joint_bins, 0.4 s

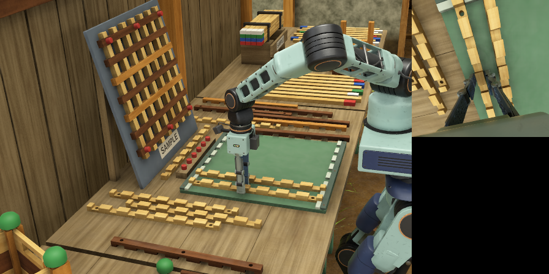R joints 112 -62 119 116 73 54 -36, 434 147 35, 0 0 -100, 0 -100 0, 28. Torso joints 384. Base. Camera -4 1531 873, 33 -84 -42, -94 -34 -6

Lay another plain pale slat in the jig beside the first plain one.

126 132 122 128 121 133 132 67 128 128 128 128
